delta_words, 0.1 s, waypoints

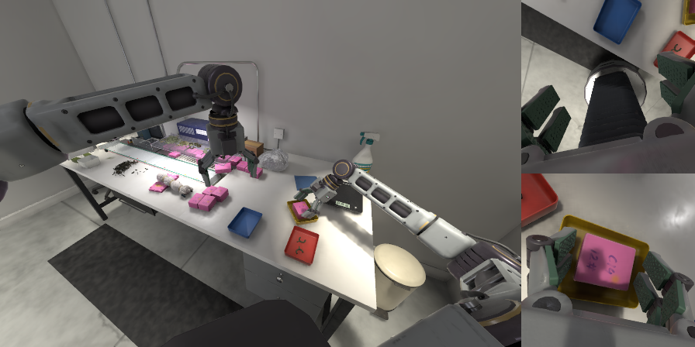R 185 542 546, -57 82 1, -20 -16 97, 83. L -84 280 395, 0 100 0, 94 0 33, 112. Camera 1351, 0 56 83, 100 0 0

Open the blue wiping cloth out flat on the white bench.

R up 10 tipaway 0 L right 0 tipaway 0
